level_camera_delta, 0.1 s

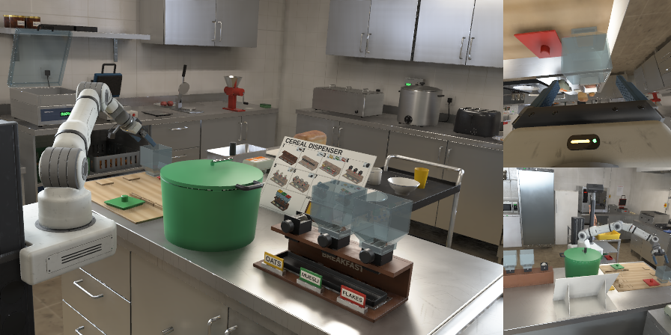R -449 470 2231, 50 70 51, -71 0 71, 110. Base. Camera 641, 1 25 97, 100 -5 0

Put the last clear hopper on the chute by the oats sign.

R510513510 B500500500
